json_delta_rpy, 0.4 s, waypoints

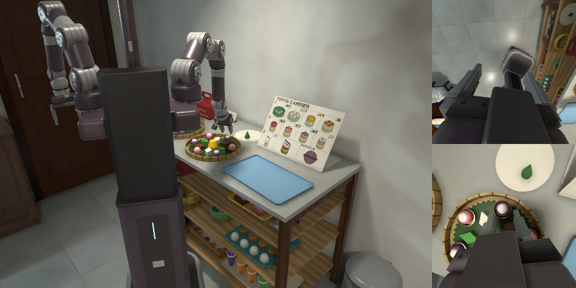R 415 -428 90, 41 -27 -87, -55 -84 1, 40. L 314 364 269, 0 0 -100, 27 -96 0, 94. Base. Camera -1199 -86 790, 89 -15 -43, -18 -98 -3

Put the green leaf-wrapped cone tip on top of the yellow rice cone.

{"right": {"position": {"x": 38.2, "y": -121.6, "z": -18.3}, "rotation": {"roll": -0.4, "pitch": 0.0, "yaw": -8.9}}, "left": {"position": {"x": 0.1, "y": -0.4, "z": 0.1}, "rotation": {"roll": 0.1, "pitch": -0.1, "yaw": 0.0}}}
